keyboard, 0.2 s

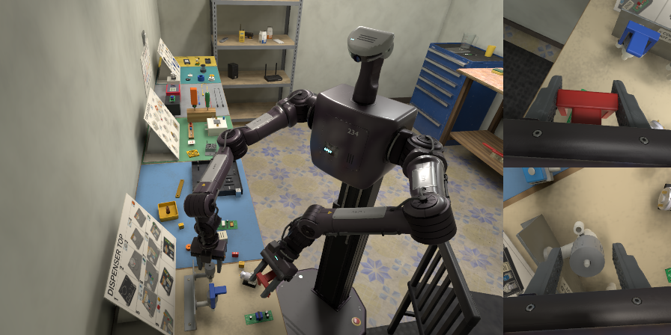R -106 938 721, 0 100 0, 99 0 -15, 55. L 57 860 599, -57 74 -34, -52 0 86, 54. Base. Camera 1037, 2 58 82, 100 -4 0

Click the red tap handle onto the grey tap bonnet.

R> d1 r25 L> x10
